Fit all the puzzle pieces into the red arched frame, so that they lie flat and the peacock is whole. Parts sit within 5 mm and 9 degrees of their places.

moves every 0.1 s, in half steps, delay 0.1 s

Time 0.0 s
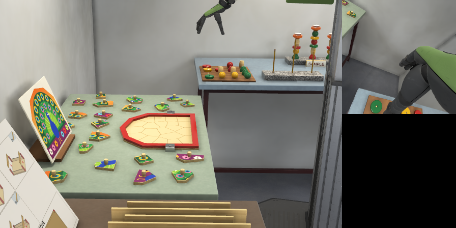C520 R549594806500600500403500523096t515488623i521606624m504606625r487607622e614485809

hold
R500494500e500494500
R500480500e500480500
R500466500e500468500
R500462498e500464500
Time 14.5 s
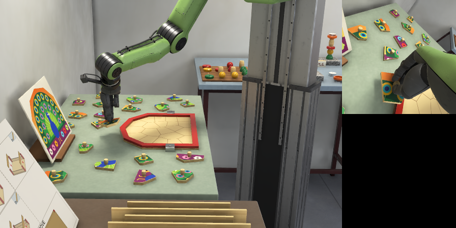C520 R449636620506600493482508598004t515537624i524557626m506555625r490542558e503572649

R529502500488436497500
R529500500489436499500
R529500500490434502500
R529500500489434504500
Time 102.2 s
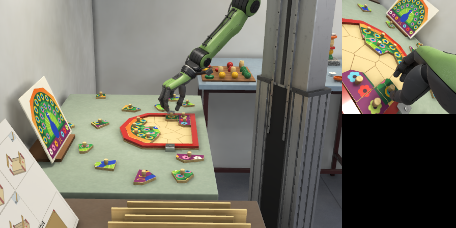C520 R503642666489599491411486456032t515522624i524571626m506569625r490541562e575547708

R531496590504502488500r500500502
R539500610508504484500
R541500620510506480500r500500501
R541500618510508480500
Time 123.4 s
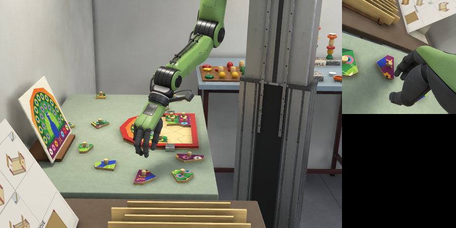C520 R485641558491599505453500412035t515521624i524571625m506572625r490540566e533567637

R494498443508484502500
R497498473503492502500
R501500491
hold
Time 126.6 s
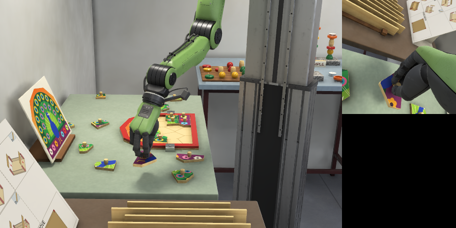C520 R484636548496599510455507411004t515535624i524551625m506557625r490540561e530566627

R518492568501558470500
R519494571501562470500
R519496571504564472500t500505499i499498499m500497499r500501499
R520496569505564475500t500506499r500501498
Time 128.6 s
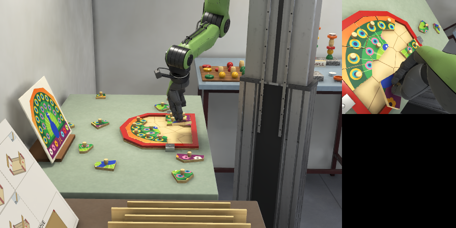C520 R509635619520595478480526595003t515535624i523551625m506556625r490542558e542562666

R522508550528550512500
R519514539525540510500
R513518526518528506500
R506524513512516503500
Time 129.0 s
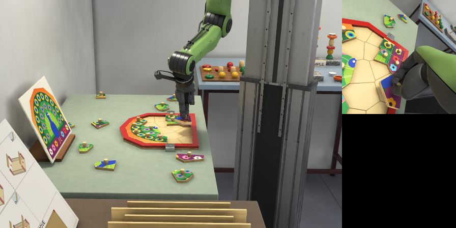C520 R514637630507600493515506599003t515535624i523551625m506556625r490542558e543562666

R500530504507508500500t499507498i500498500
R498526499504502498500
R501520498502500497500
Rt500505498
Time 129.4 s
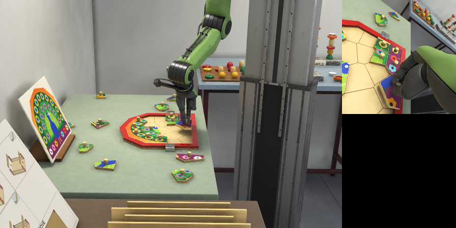C520 R514643632506600499523500597003t515535624i524551625m506556625r490542558e542564662

Rt500504499
R500500500500500500500m500496499r500500501
Ri500499500
R497500501
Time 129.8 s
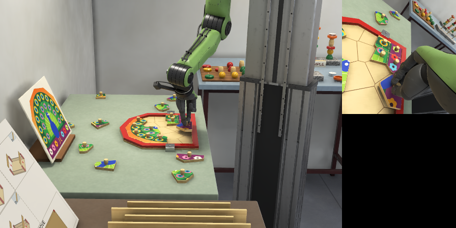C520 R515644632507600499523499597004t515534624i524550625m506556625r490542558e542564661

R495500501498496499500
R494500503497492498500
R495502504497492498500
R498504503
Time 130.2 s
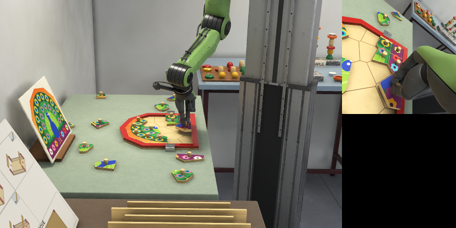C520 R514644633507600498520500598004t515535624i524550625m506556626r490542559e541564662

R499506502
R500508500
R501510498
R504510500
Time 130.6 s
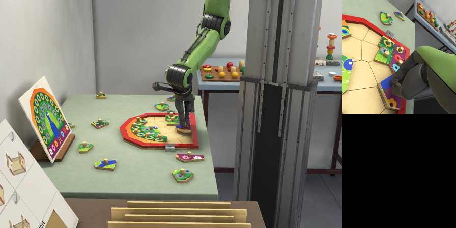C520 R513645633508600498518501598004t515535624i524550625m506556626r490542559e541564662

R503508502501500498500
R502506501
R500506500
hold
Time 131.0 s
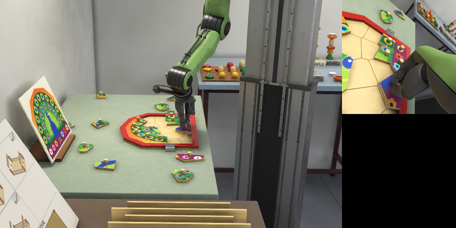C520 R514647633509600498519500598004t515535624i524550625m506556626r490542559e541564661

R501502498
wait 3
R500502500t500503499m500498499
Rt500499500i500499500m500499500
Rt500498500i500502500m500502500
R500500500t500497500i500503500m500503500
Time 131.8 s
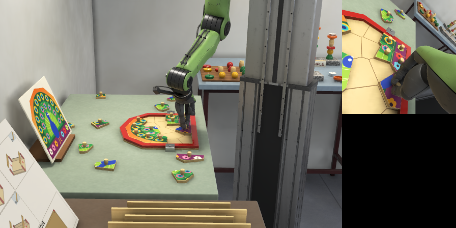C520 R514648633509600498519500598005t515534624i524550626m506557626r490542559e541564661

R500490500t500496500i501507501m500504500
R500480500t500493500i500513500m500508500r500499502
R497472501499498502500t500488500i501520501m500513500r500498504
R491468504497494501500t500492500i499515500r500499505
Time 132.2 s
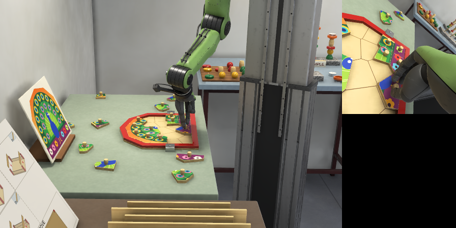C520 R514645633509600498518500598018t515528625i524560626m506563626r490542560e541564662

R473476507495484501500i499509500r500499505
R452488511489472503500i499502499
R430496517485458503500
R416498521482446503500r500500501
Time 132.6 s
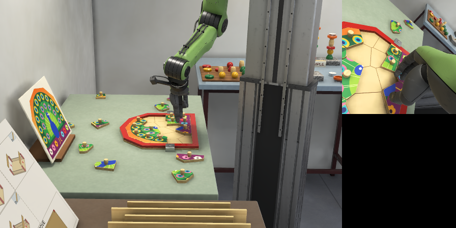C520 R506641635508599493503507600035t515521624i523572626m506572626r490540565e539562667

R406498522484438504500
R404498523487436506500
R402498522492434507500
R400500521494432506500
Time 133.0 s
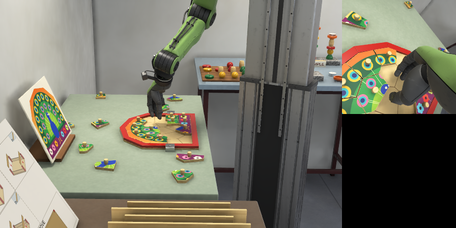C520 R486641639510599486458516589036t515521624i523572625m506572626r490540566e530556677

R400500521499432506500
R400498521502432508500
R398496520505434507500
R397496522507434508500
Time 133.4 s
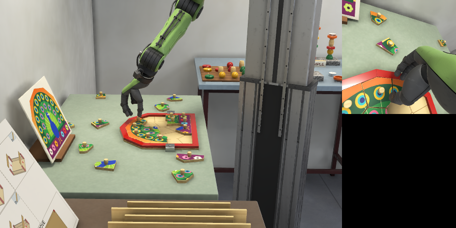C520 R465641643511599492419514557036t515521624i523572625m506572626r490540566e518550684

R398496520508438509500
R400496521510442510500
R412496516511452509500
R430496513509464508500
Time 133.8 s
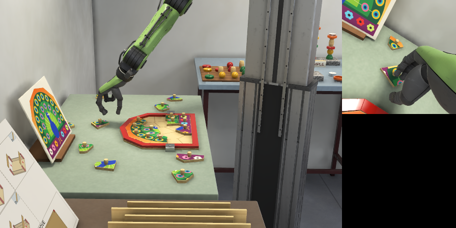C520 R444641648506600503401505516036t515521624i523572625m506572626r490540566e508545684

R454496508506478506500
R475498507502490504500
hold
hold
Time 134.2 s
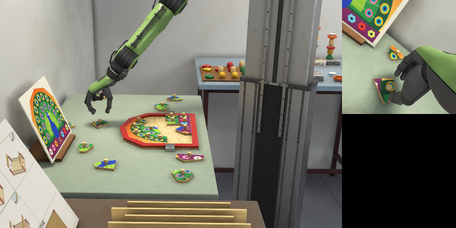C520 R436641650502600508400502502036t515521624i523572625m506572626r490540566e503544682

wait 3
R498498499
hold
R501500498
hold
hold
R500512500t500505500i500496500m500495499
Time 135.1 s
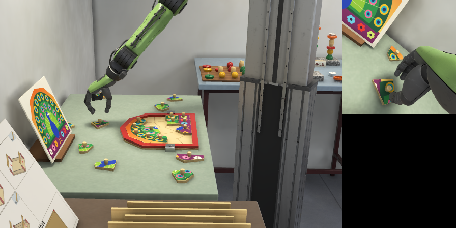C520 R436641650502600507400501502036t515521624i523572625m506572626r490540566e503544682

R499526502501500498500i500495500m500494499
R502532501499500497500t500505500i500495500m500494500
R501528498499500497500t500505500i500495500m500495500
R500522500t500505500i500495500m500495500
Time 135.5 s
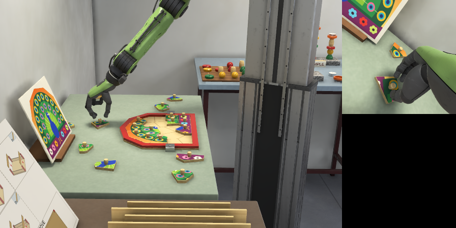C520 R436646650503600507400503502025t515526624i523567625m506566625r490540566e504547678

R500518500t500505500i500495500m500495500
R498510499t500504500i500495500m500495500
R499504502500500500500t500505500i500495500m500495500
Rt500505500i500495500m500495500
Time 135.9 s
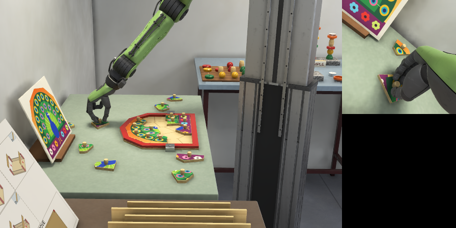C520 R436649650504600507400504502013t515532625i523561626m506560625r490540566e504549674

R500500500t500505500i500495500m500495500
Rt500503500i500494500m500495500
Rt500500499i500500499m500495500
Rt500505499i499497499m500498499
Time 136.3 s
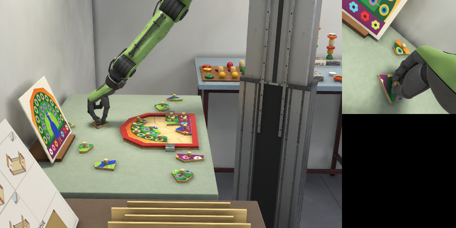C520 R436649650504600507400504502006t515535625i524556626m506555626r490540566e504549674

R500498500t501510497i499496498m500498498r500500497
R501486498t501508498i500497499m500500498
R500472500501500503500m500499499r500500497
R502458501501498503500m500498499r500500497
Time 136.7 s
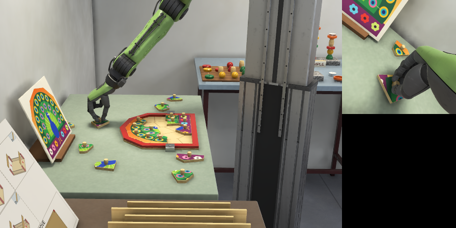C520 R436647649503600507400503502005t515536624i524557626m506555625r490540563e504549675

R505450499500498504500i499496499
R517456491502490501500
R533470480503480499500i498495498r500501498
R560484463503466495500t500506498m499497498
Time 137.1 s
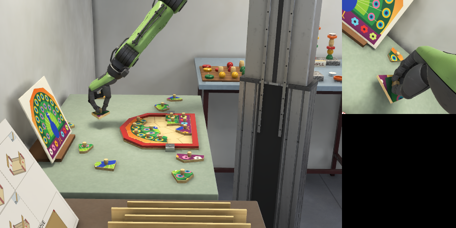C520 R438638648501600508400501496004t515537624i524557626m507555625r490540561e503543684

R586496448505452491500
R607500435502442492500t501507498m500497499r500501498
R619502430500440493500t501508498
R624502429496444495500
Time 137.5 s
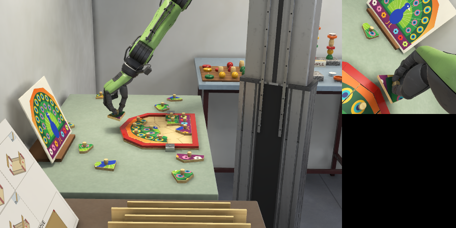C520 R456636637503599511408507461004t515536624i524557625m506554625r490542558e509541690

R626502430493448496500
R626500430491454499500t501507498
R626500430490460501500
R621500434490466501500
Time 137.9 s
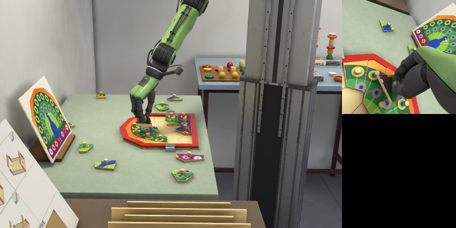C520 R482637621500600508429505430004t515537624i524557625m506554625r490542558e524546691

R611502439489472503500
R590506453490482501500
R564512465493488500500
R538524483
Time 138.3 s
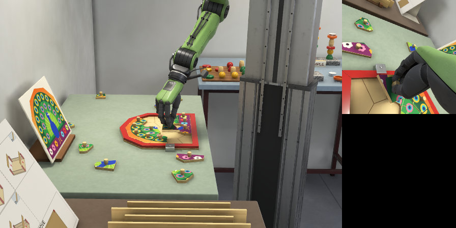C520 R502637609498600501442499418004t515537624i524557625m506554625r490542558e542552687

R517530494
R506528497
R503522499
hold
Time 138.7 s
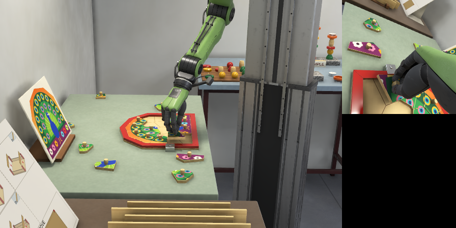C520 R505643607498600500444498417004t515537624i524557625m506554625r490542558e547554683

hold
R501500498
hold
hold
R497504501503502499500
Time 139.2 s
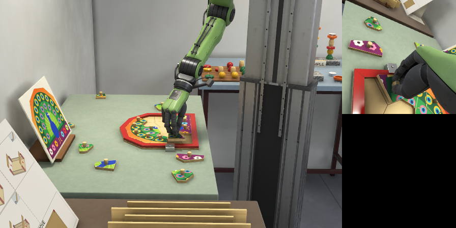C520 R506644607498600500444498417004t515537624i524557625m506554625r490542558e547555682

R496508500505502499500
R496510500504502498500
R499510502
R500510500
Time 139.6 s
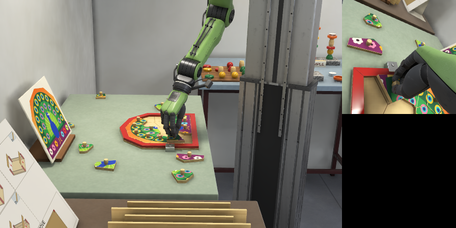C520 R505646608499600502443501418004t515537624i524557625m506554625r490542558e547555681

R499508497
R498508496
R498506496
R499504497
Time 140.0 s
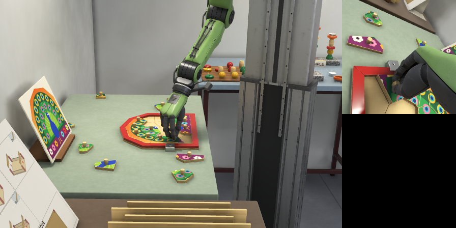C520 R505648607499600502443501418004t515537624i524557625m506554625r490542558e547556679

R500504500
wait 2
Rt501504499i500498500m500499500
R500504500t501500500i500500501m500499500
Rt500499500i500502500m500502500
R500502500t500497500i500503499m500503500
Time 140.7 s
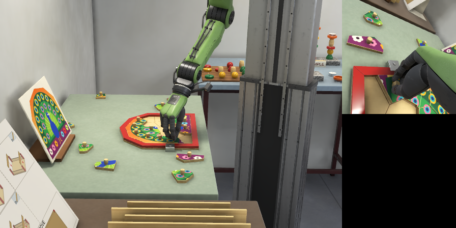C520 R505648607499600502443501418005t515535625i524557626m506554625r490542558e546557679

R502492501t500496500i500504499m500505500
R500480500t500493500i500508500m500511500r500499502
R502470497t500489499i500512500m500515500r500499505
R502466489r500499506
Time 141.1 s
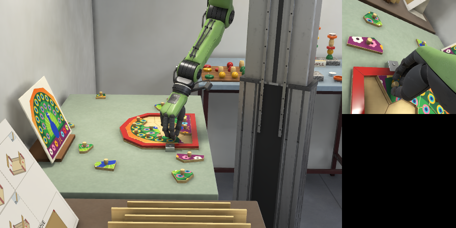C520 R505646607499600502443501418015t515531625i524562625m506560625r490542558e547556680

R503474467496498502500t500494500r500499505
R506486441494494503500r500499503
R511494409494492503500r500499502
R512498387494490503500
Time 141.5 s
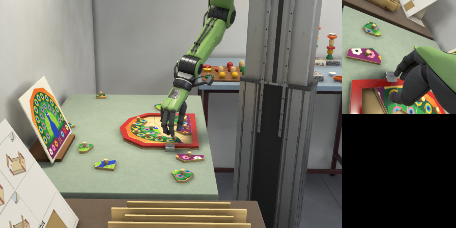C520 R505641600498600500444498417035t515522624i524572625m506572625r490540564e548557678

R514498372493488505500
R516500368495484504500
R515500370497482505500
R515498375498482503500
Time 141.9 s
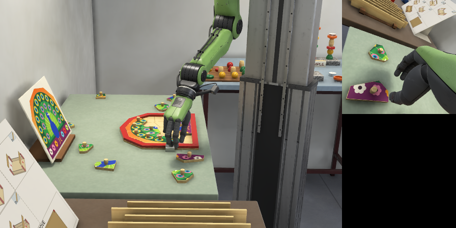C520 R508641574495600495452493412035t515522625i524572625m506572625r490540565e552564657

R514498392501484503500
R511498414501484503500
R509500445501490503500
R506500473499496502500
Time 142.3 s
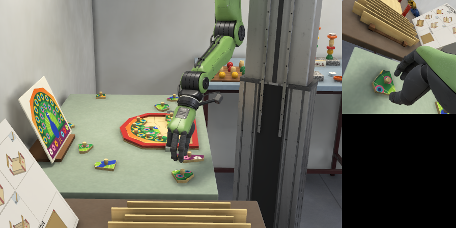C520 R510641551493600494464492407035t515522625i524572625m506572625r490540566e551567637

R502498492
R502498497500500500500
hold
hold
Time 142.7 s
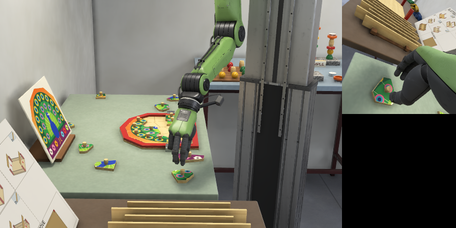C520 R511641547493600494466492406035t515522625i524572625m506572625r490540566e550567634

R500500500
hold
R499508502503500499500t500506500i500496500m500496500
R498520499505498499500
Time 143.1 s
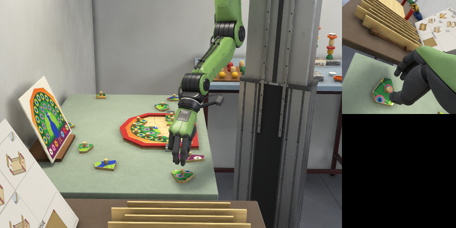C520 R511641547493600494466492406035t515522625i524572625m506572625r490540566e550567634

R498528496506498497500t500506500i500496500m500496500
R498530496508498498500t500505500i500496500m500496500
R497526498506498497500t500505500i500496500m500496500
R500520500505498499500t500504500i500496500m500496500
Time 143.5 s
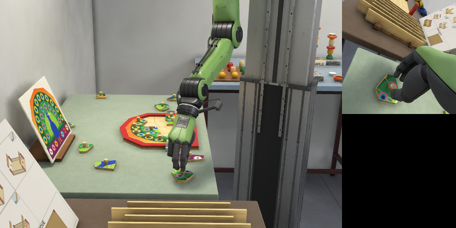C520 R510646547494600498467497406023t515529625i524567625m506567625r490540566e547567630

R500512500504500498500t500505500i500496500m500496500
R500508500t500505500i500496500m500496500
Rt500505500i500496500m500496500
Rt500505500i500496500m500495500
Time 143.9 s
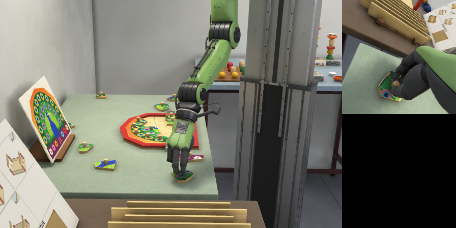C520 R510649547496600501468500405013t515534625i524562625m506562625r490540566e545566628

Rt500505500i500496500m500495500
Rt500500499i499500500m500495500
Rm500495500
Rt500506498i499497499m500499499
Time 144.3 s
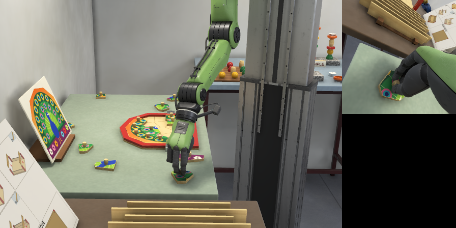C520 R510649547496600501468500405006t515537625i524559626m506557625r490540566e545566628

R502494501499500502500t500511498i500495499r500501498
R502482501496500502500t500510498r500500497
R502466501491502504500t501507499
R501452503488504505500m500498499r500500497
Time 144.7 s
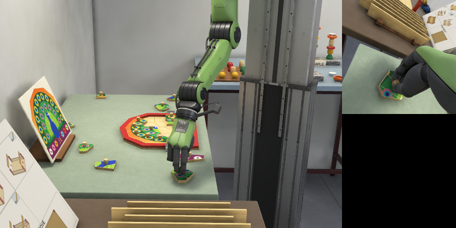C520 R510648547495600500468499405004t514539624i524560626m507557625r490540564e546567629

R500450507487506502500
R496458514491512495500
R491470527497522485500t502506498i498494498r500501498
R485482542503532474500
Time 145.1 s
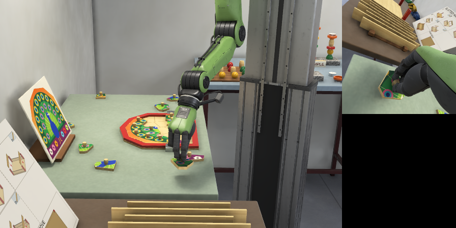C520 R510638548494600492462491408004t514539625i525560626m507556625r490540561e551567636

R482488554510542467500
R482490563513550461500t502507498
R480488567515556462500
R481488570518558464500t502508498r500501499
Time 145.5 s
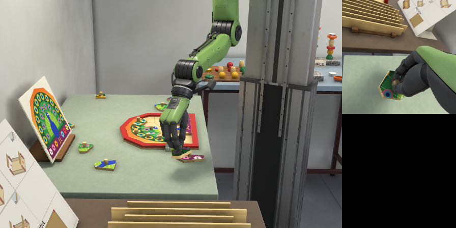C520 R508634559516599496437507423004t514539625i524560626m507556625r490541559e548567643

R482488568521560468500i499493498
R481490565520562473500r499501498
R481490565520564477500m499498499
R483488566523564481500
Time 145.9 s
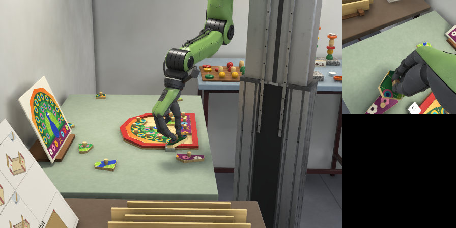C520 R505632574538592497415534460003t514539625i524560626m507556625r490542558e542566650

R485488565523564483500
R486488564523564488500
R488490557523560492500
R488492549521550496500
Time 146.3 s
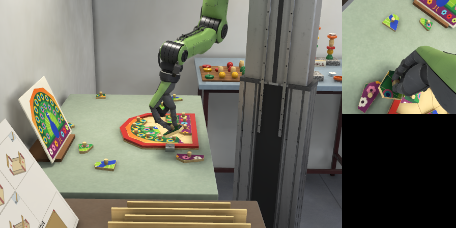C520 R502629588546588491412547510003t514539625i524560626m506555624r489542557e537565655

R492494534515536497500t503508497m501500500
R495496520509522501500t503507498m501500501
R498498508504510500500t503506498i499494498
Rt502505498i499495498r501499501
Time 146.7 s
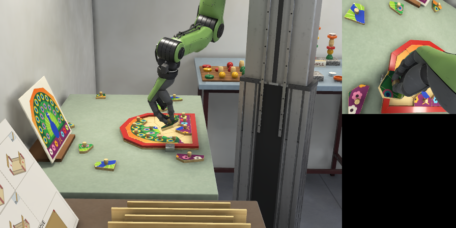C520 R500628595545588487420546539003t515540625i524560626m506555624r489542557e535565657

Ri498494498r501499502
R500500500
hold
B500500495
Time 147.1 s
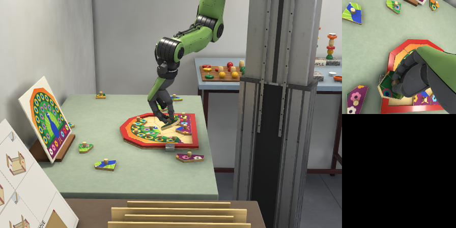C520 R500628595545589488421546541004t515539624i524560626m506555625r490541559e535565657

B500500481
B500500464
B500500455
R501500503 B500500459
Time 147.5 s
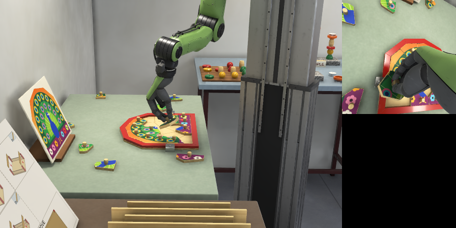C520 R498628600544589485423546545004t515539624i524560626m506555625r490542559e536565659

B500500474
hold
R500500496t502507499i499493498
hold
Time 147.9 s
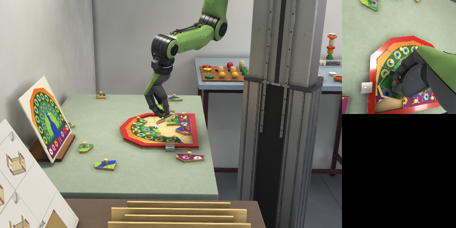C520 R496628608543589482427546551004t515539624i524560626m506555625r490542559e539565664

Rt502507498r500500499
hold
hold
R498500504502504501500
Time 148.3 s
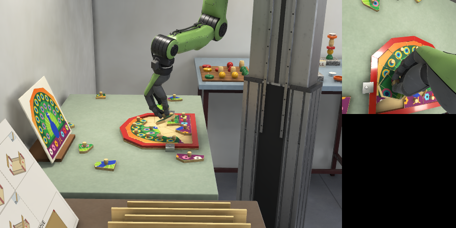C520 R496628607543588482427546551003t515539625i524560626m506555625r490542558e538565663

R498502510504510500500
R494506526508522501500
R490510541514536503500
R486512555520548504500
